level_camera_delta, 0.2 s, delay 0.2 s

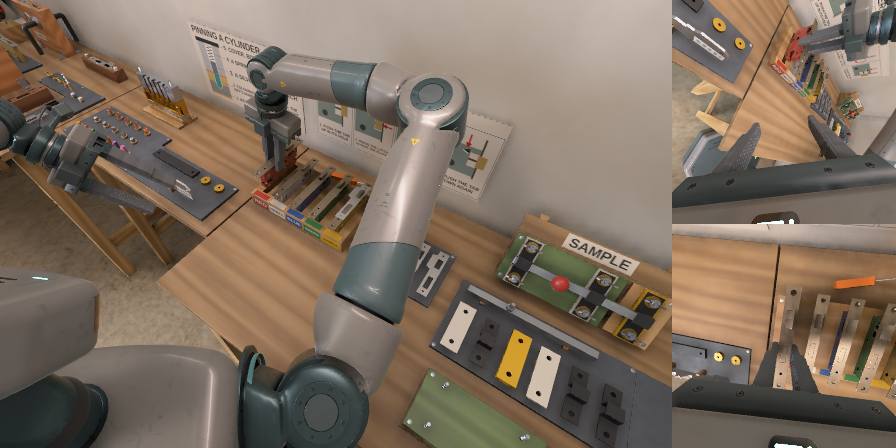R -164 581 671, -12 99 9, 81 15 -56, 22. L -366 494 474, 70 71 7, 71 -70 6, 88. Base. Camera 1537, -1 78 63, 100 1 0

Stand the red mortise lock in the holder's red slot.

R503510497504500505479 L501500500
